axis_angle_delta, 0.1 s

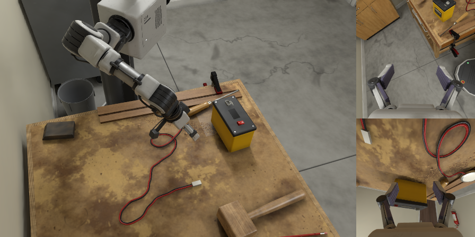R 549 -486 994, 25 34 -91, -91 41 -10, 80. L 588 218 1241, 48 -54 -69, -87 -34 -34, 96. Camera 840 -1163 1924, -28 58 -76, 89 46 2

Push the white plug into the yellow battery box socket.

right position: 2.4 -6.3 -0.5; rotation: 0.67 -0.24 -0.71 14.2
